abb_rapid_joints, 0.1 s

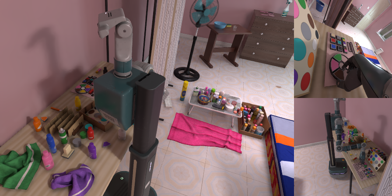R joints -7 39 13 103 3 -108 94, 353 -513 33, 0 1 -100, -27 -96 -1, 23, tips 15 20 125, 15 74 126, 6 43 74, -10 41 66, -21 39 59. Torso joints 700. Base. Camera -438 600 988, 40 -68 -61, -82 -56 9
MoveAbsJ [-6.5,39.4,13.0,103.0,3.2,-107.7,94.5], vmax, fine, tool0;
g_MoveTo 23.4;
Set_thumb [15.2,20.3,124.6];
Set_index [14.7,74.3,125.7];
Set_middle [6.2,43.1,73.7];
Set_ring [-9.6,40.5,65.5];
Set_little [-21.3,39.2,59.2];
Set_torso [700.4];
Set_base [0.0,0.0,0.0];

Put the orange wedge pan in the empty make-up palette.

MoveAbsJ [-6.3,39.6,13.2,103.5,3.4,-108.4,94.2], vmax, fine, tool0;
g_MoveTo 23.0;
Set_thumb [15.4,20.1,124.6];
Set_index [14.6,73.8,125.7];
Set_middle [6.2,43.2,73.6];
Set_ring [-9.7,40.5,65.7];
Set_little [-21.2,39.5,59.4];
Set_base [-0.1,0.1,0.0];
